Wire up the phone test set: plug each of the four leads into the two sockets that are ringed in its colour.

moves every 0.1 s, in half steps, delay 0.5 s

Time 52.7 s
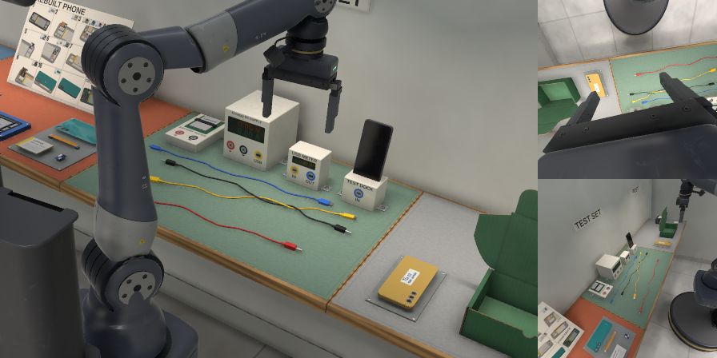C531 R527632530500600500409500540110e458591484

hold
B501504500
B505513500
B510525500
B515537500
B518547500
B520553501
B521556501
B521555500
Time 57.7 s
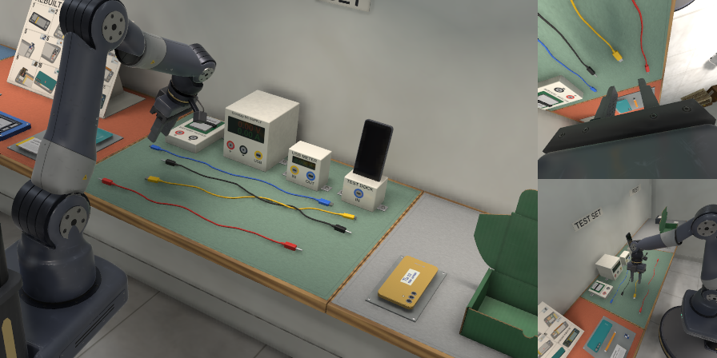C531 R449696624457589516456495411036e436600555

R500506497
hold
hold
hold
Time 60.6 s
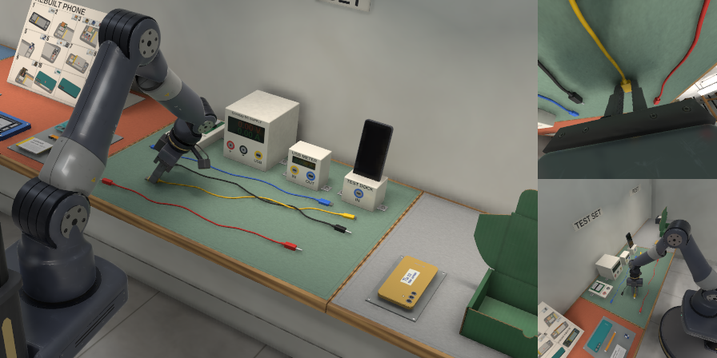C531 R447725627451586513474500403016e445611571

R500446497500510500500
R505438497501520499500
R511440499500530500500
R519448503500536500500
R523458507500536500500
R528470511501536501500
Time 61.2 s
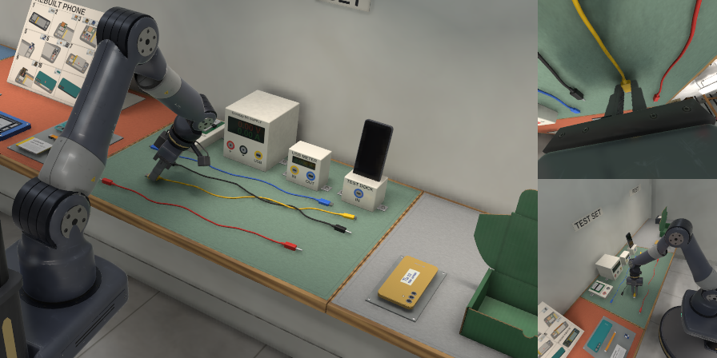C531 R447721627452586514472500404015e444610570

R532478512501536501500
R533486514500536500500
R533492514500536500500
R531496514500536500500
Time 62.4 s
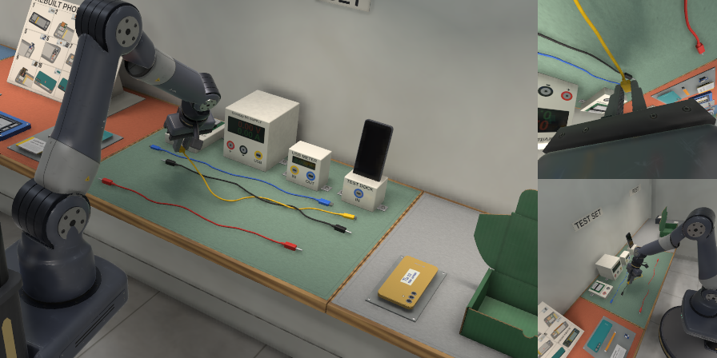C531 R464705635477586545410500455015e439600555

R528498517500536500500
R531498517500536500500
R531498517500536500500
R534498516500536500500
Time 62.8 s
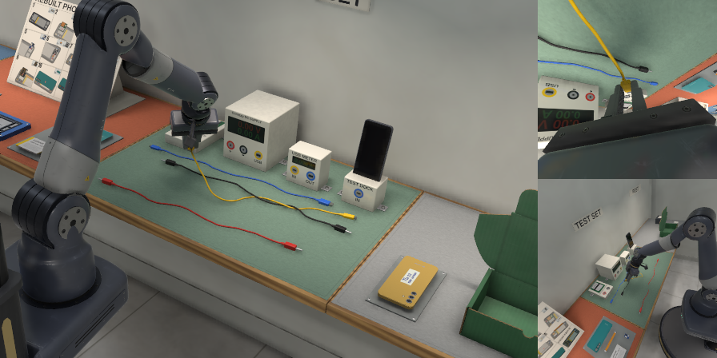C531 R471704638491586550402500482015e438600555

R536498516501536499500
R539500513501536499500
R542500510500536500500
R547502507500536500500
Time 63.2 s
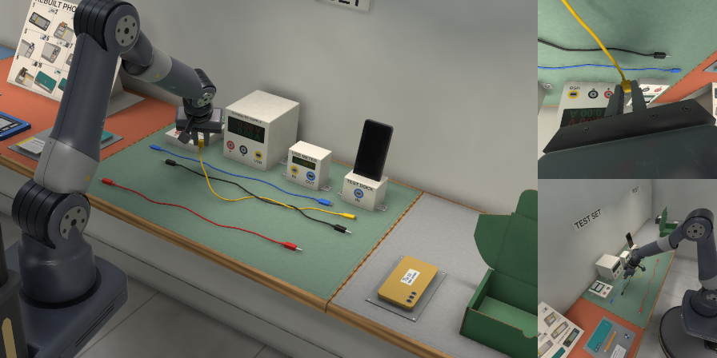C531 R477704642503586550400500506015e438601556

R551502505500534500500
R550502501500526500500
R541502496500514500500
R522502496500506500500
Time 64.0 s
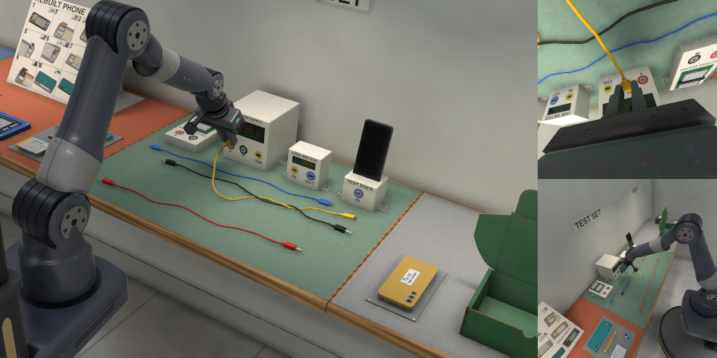C531 R495705647527587543415501552015e441605563

R512510492
R526522486503500500500
R534530482
R537532482
R535528488503500500500
R531522493
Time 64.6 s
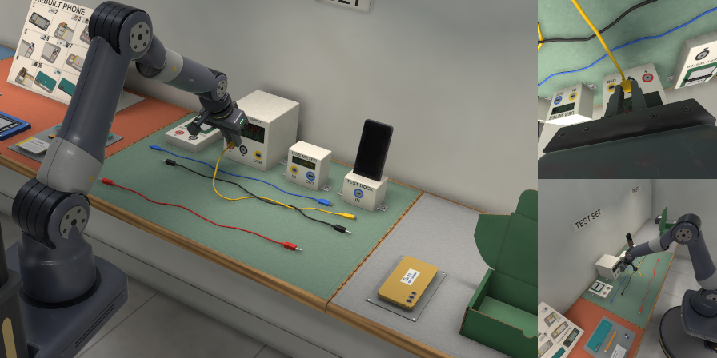C531 R497706646527586542416501553015e443606564

R521512503
R515506508
R509500511
R509498511
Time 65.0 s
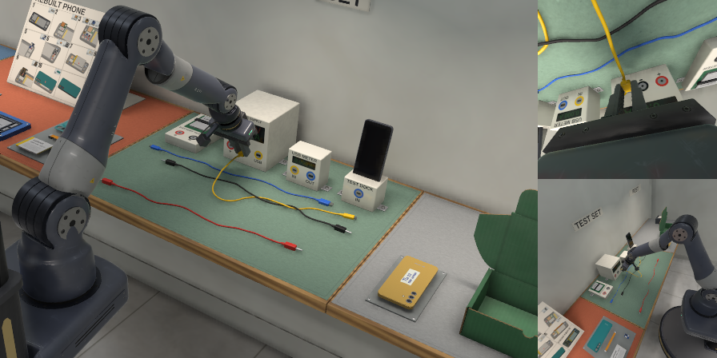C531 R505713643527586543416500554015e449609565

R508498512
R508498512
R509498516
R512498519
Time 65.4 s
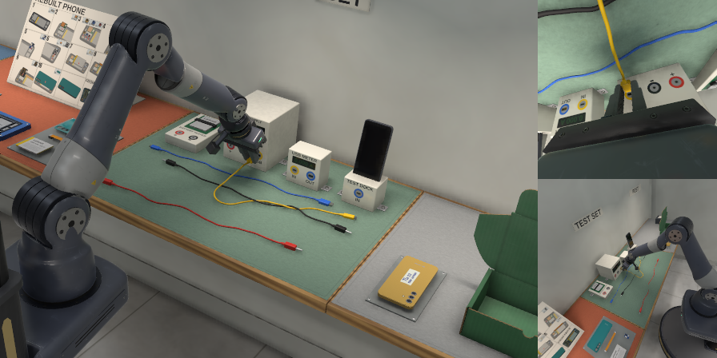C531 R509715644527586544416499554015e451611567

R516498525
R516500525
hold
hold
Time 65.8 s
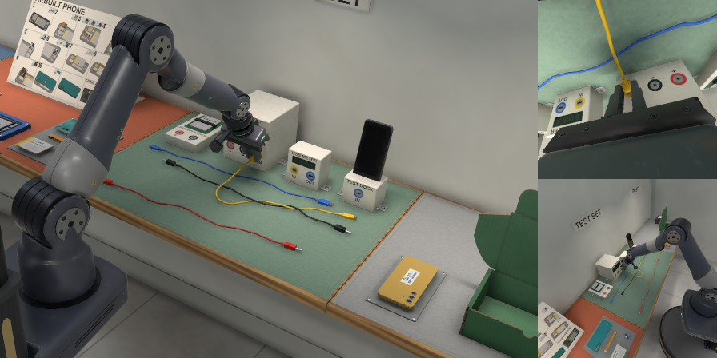C531 R511715646527586543416499553015e452613568

R508500512
R503500503
R500500497
R500498497
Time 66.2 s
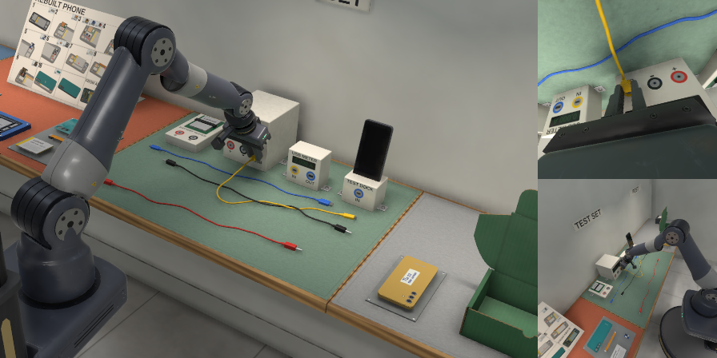C531 R511715647526587542416499554015e453614569

R500498497
hold
hold
R500498497501500499514
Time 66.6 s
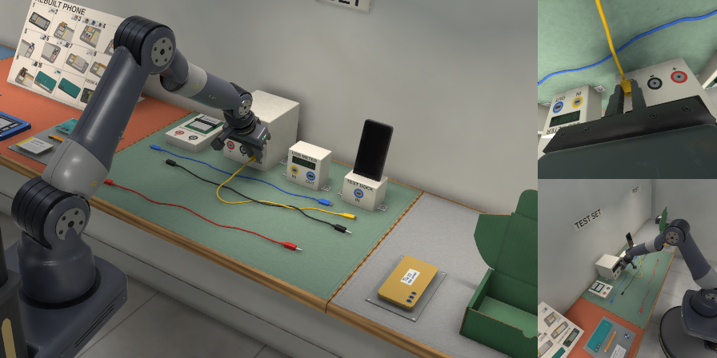C531 R511715647527586543416499554015e453614569

hold
hold
R499498499
hold
hold
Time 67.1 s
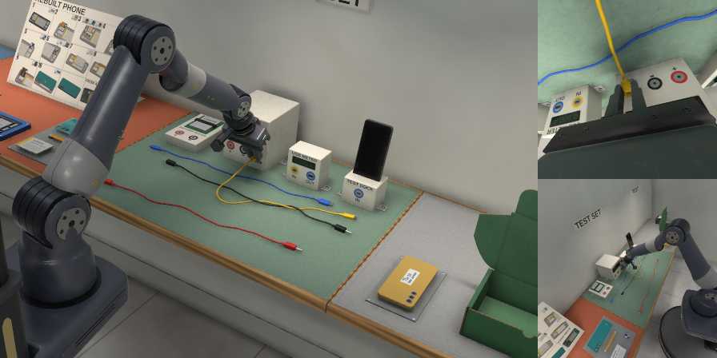C531 R511715647527586544416499554015e453613568

hold
R493476483500502500500
R492452466500504500500
R500438449500516500500
R513444437499530501500
R527458436499536501500
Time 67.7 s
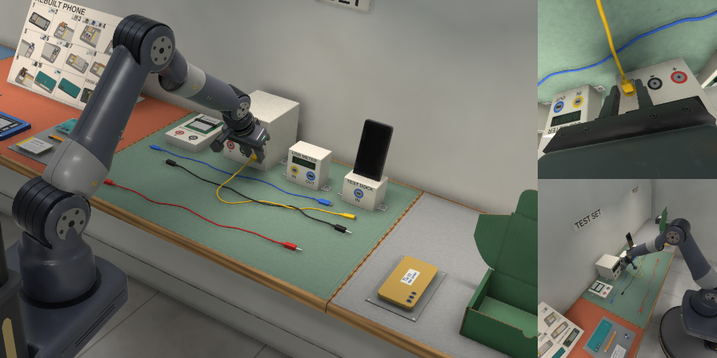C531 R511715647528585544416500554029e452613568

R539474438500538500500
R546488445500538500500
R548494449499536501500
R548498452499538501500
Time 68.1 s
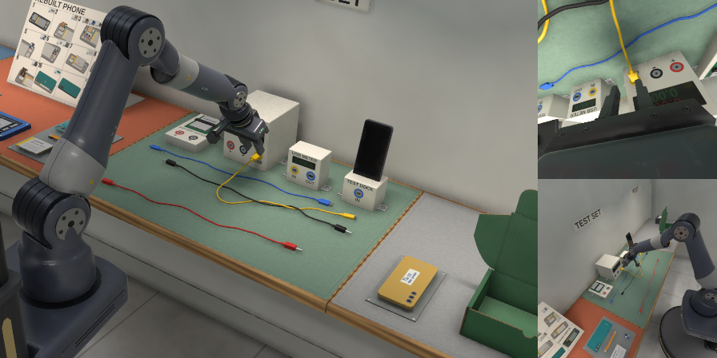C531 R511705638531585542421500561029e448607562

R545500455500538500500
R544500456500538500500
R541500456500536500500
R543498455500536500500
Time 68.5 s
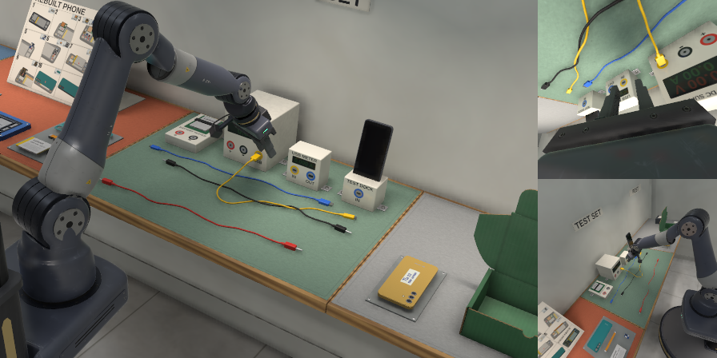C531 R521700624542586529444499583029e447604555

R541498456499538501500
R543498458499538501500
R543500458500536500500
R543500455500538500500
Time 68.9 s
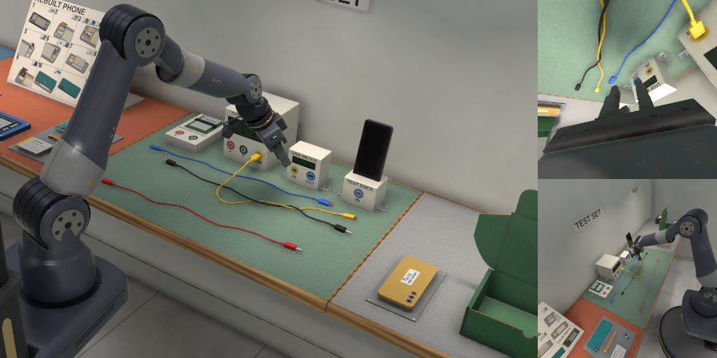C531 R531700614548586516470499595029e450605555

R545498455500538500500
R547500453500536500500
R547500453500536500500
R548504452500536500500
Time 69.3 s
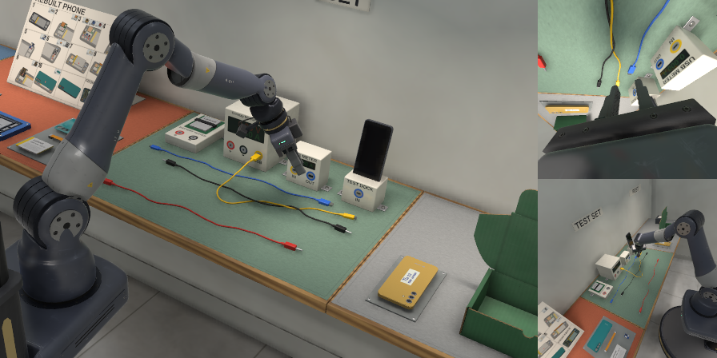C531 R541700605550587502498499600029e455608556

R549514447499536501500
R545534452499536501500
R539548462499532499500
R524550476499522499500
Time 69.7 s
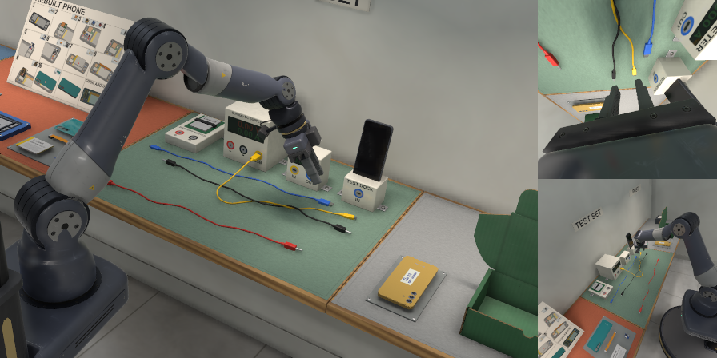C531 R550701596549587489523499597029e460611557

R511542488500512500500
R501522496
R499506499501502499500
hold
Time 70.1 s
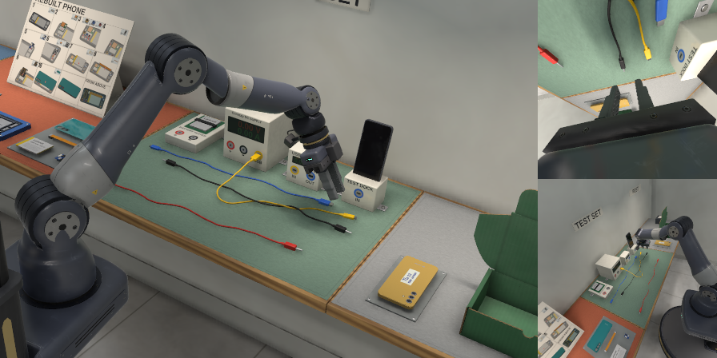C531 R561708585542587475551500586029e471620558

hold
hold
hold
hold
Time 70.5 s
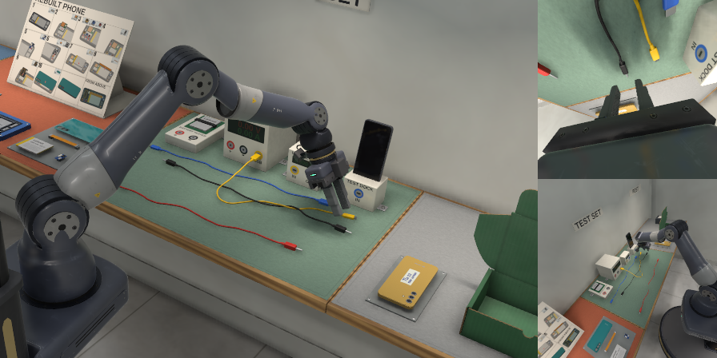C531 R563714583541587472556500583029e474624559

R497498500
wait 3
R499516499
R500536497499498499500
R500542497
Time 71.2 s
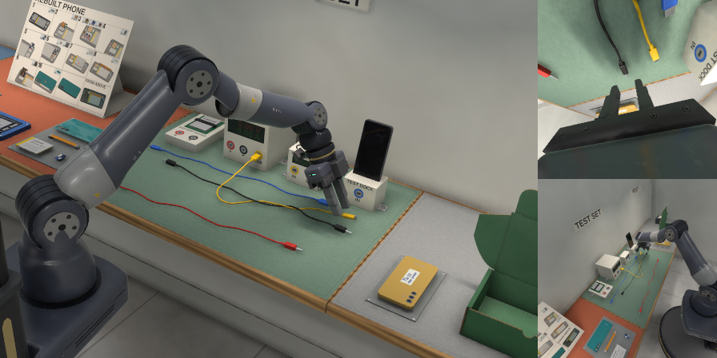C531 R563714584541587472556500583029e474624559

R500538497
R499530499500500500500
R499522499
R499512499
hold
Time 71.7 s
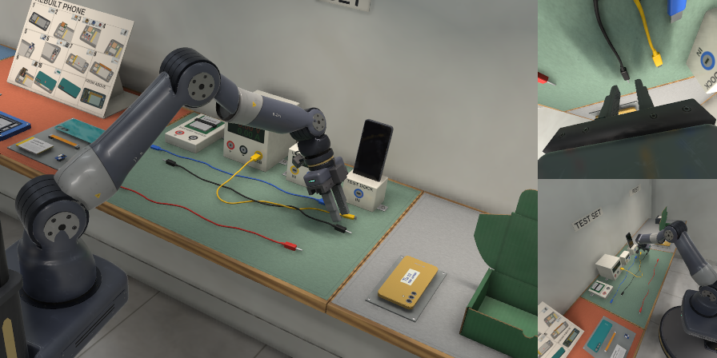C531 R563720583542586472556500583029e476626560

hold
hold
R499498499500500500470
hold
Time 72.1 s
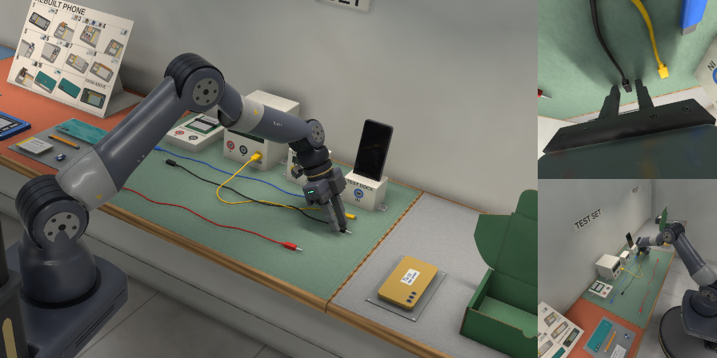C531 R563725583542586472556500583029e477629561

hold
hold
hold
hold
hold
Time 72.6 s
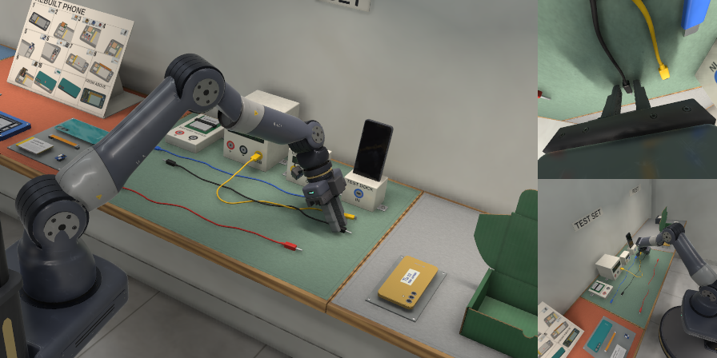C531 R563725583542586472556500583019e477629561

hold
R497470500500496500500
R493442502500492500500
R478426513500482500500
R463426523500470500500
R451444534500464500500
R443468543500462500500
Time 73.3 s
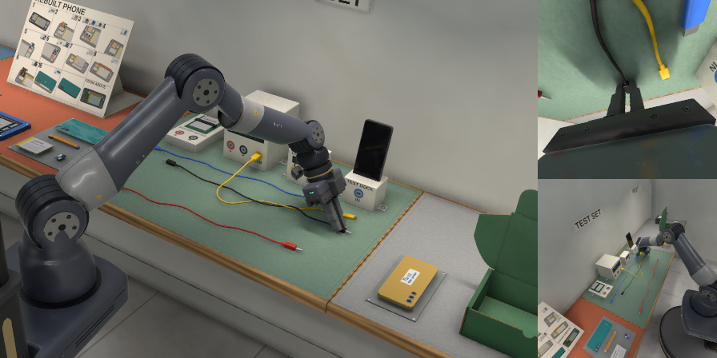C531 R563725583541587472555501583011e476628561

R443488546500464500500
R446494543500464500500
R447498541500462500500
R450498538501464501500
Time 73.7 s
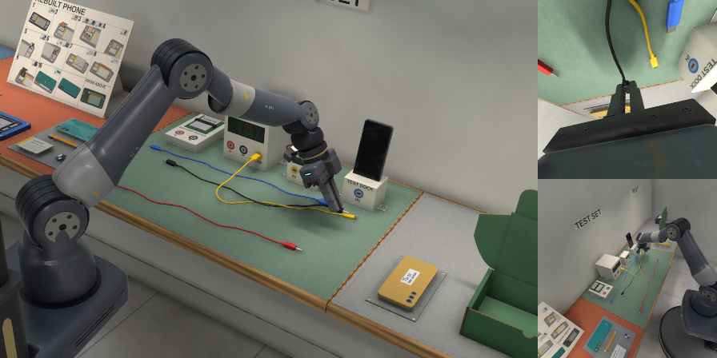C531 R559711586545586478543500590011e470619558

R454498537501464501500
R456498538500462500500
R456498538500464500500
R457498537500464500500
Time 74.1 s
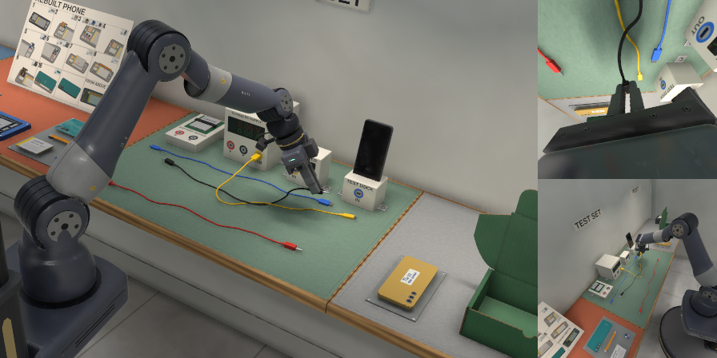C531 R546707596550586491516501599011e460611557

R457498537500462500500
R457496537500462500500
R457496539500464500500
R456498541501464501500
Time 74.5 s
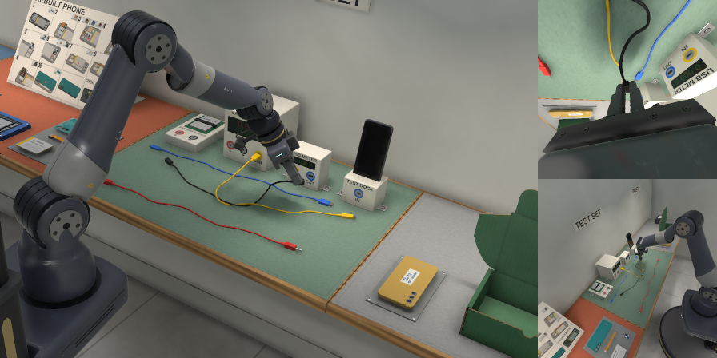C531 R536707605550586506487501599011e454607556

R456498541501464501500
R455498545500462500500
R453500550500462500500
R452500554500464500500
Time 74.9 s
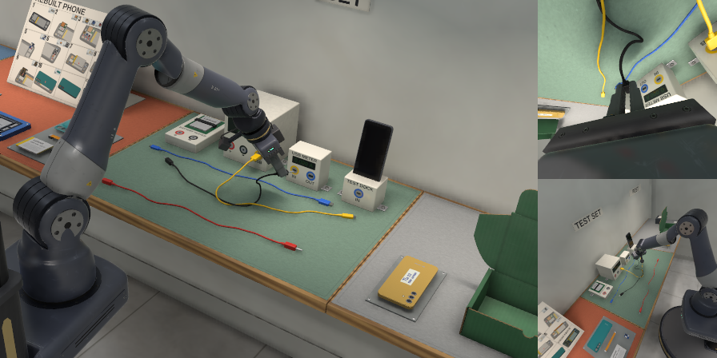C531 R525706615546586521457501590011e449604555

R453502559500466500500
R455504559500468500500
R463504550500478500500
R472504537501490501500
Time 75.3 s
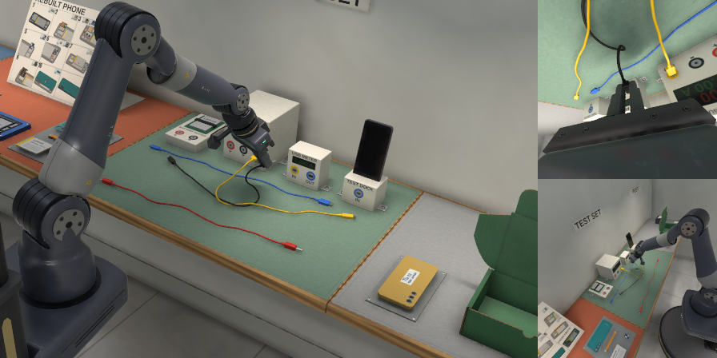C531 R515706625538586533433501574011e446604556

R487500518501496501500
R496498504
hold
hold
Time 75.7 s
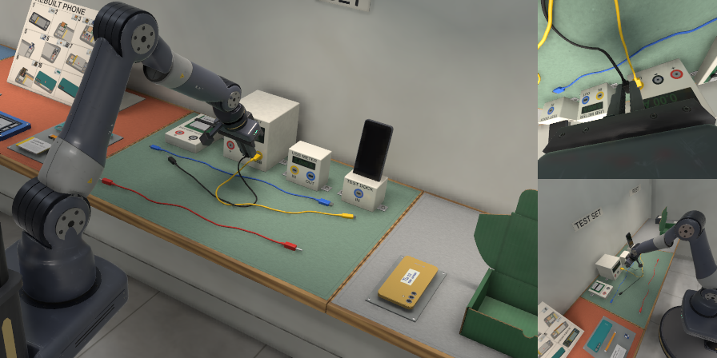C531 R506707636530586541418501558011e446605560

R500500497
hold
hold
hold
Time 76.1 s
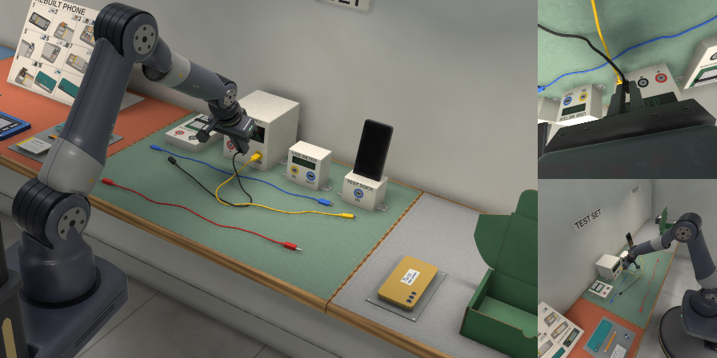C531 R503707641527586542415500553011e445606562

hold
R488514508
R478528518501500499500
R477532523
R480528522503500500500
R490520520
R500510518
R505502515
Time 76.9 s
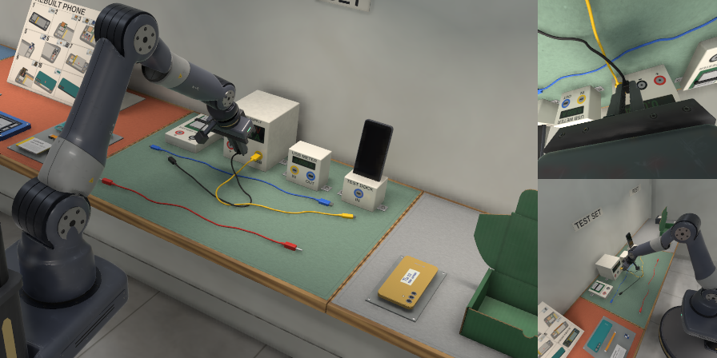C531 R501710643527586542416500553011e445606563

R508498512
R509496511
R509498511
R509498514
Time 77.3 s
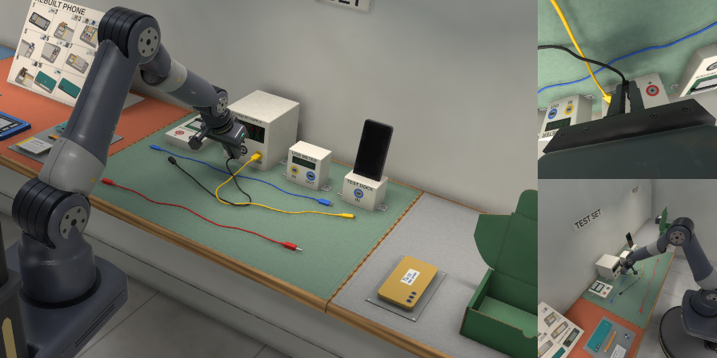C531 R498716648527586543416500554011e446610569

R509498514501502499500
R511498515
R512498519
R515498522
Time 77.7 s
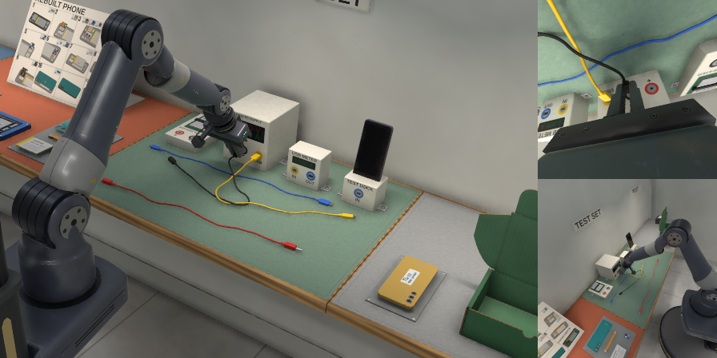C531 R500716651527586543415500553011e447611570

R515498522
hold
R514498520505500497500
R508498512
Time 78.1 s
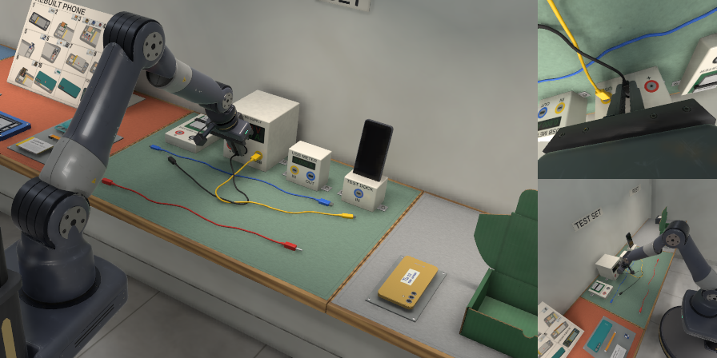C531 R501716653527586542416500554011e447613572

R501498501
R500498497
R498498496
hold
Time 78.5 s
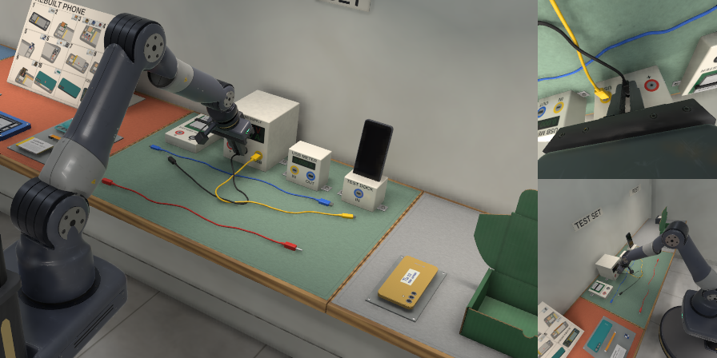C531 R501716653527587541416500554011e448614572

hold
R498498496500500500514
hold
hold
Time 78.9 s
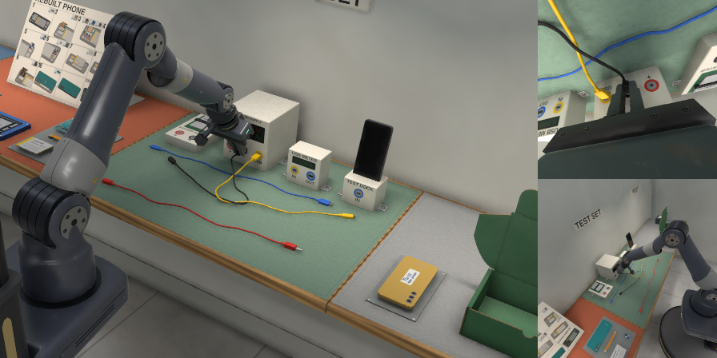C531 R501716653527586543416500554011e448613572

hold
hold
hold
hold
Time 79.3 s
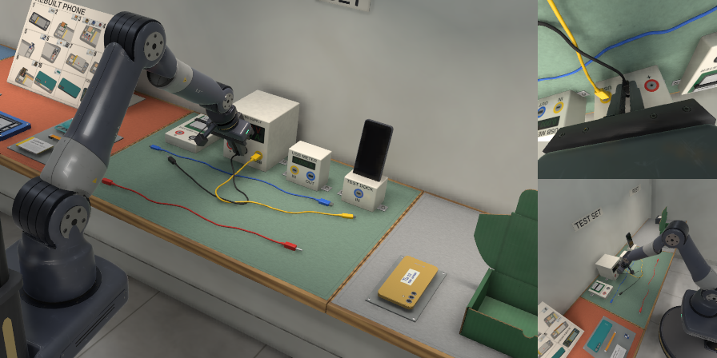C531 R501716653528586543416500554019e447613571

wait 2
R496476486
R494454471500502500500
R504440453500512500500
R521438441500520500500
R546454436500526500500
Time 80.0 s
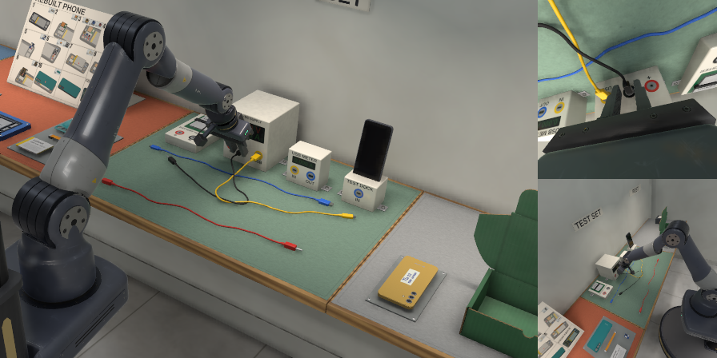C531 R501716653528586543416500554025e447613571

R568474435500532500503
R580488440500534500500
R580494446500536500500
R578500449499536501500
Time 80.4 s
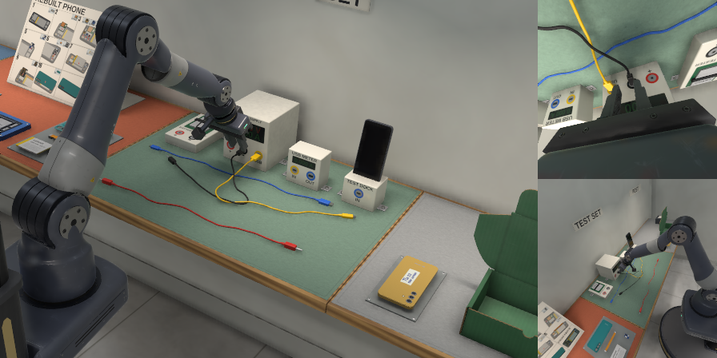C531 R501707647529586542418500557025e444607565

R576500450500536500500
R574500450500536500500
R574498450500536500500
R572498452500534500500
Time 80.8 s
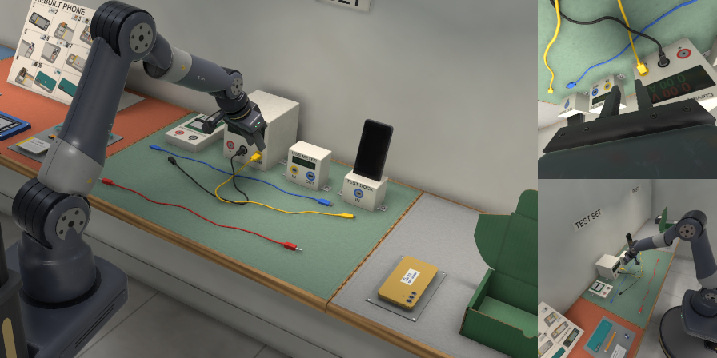C531 R516700632539586533435500576028e447605558

R575498449499534499503
R575500449499534499500
R578500449500536500500
R582504447500536500500
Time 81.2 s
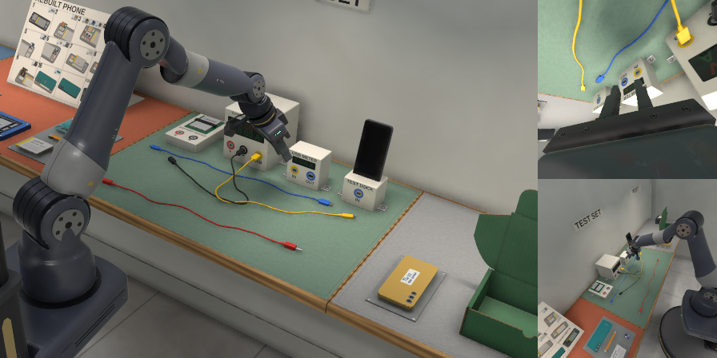C531 R533701621546586521458499591028e453608558

R579514447500532500500
R567534455500528500500
R550548464499522499500
R527548481499514499500
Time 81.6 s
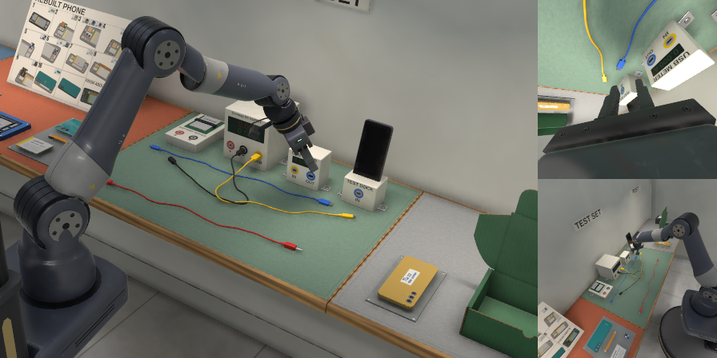C531 R550701610550586508484500599031e462613558

R512538492501508499500
R501520499
R499504499500500500500
hold
